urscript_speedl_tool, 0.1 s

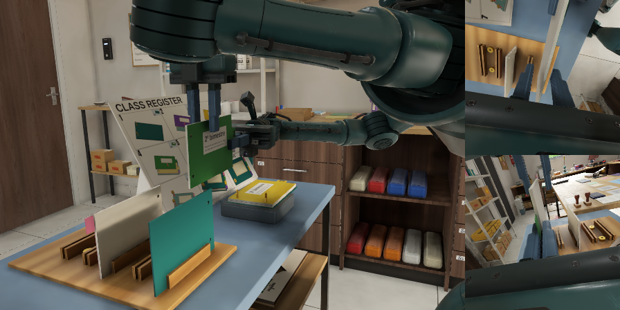R -11 143 754, -45 0 -89, -89 -1 45, 3. L -53 92 677, -1 100 0, 89 1 -46, 28. Base. Camera 322, -1 22 98, 100 3 0

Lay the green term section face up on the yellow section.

speedl(in_tool([-0.029, 0.000, -0.087, 0.00, 0.00, 0.00]), a=5) # right
rq_move(255) # right
speedl(in_tool([-0.131, -0.027, -0.070, 0.00, 0.00, -0.52]), a=5) # left
rq_move(190) # left
set_base([0.000, 0.000, 0.00])
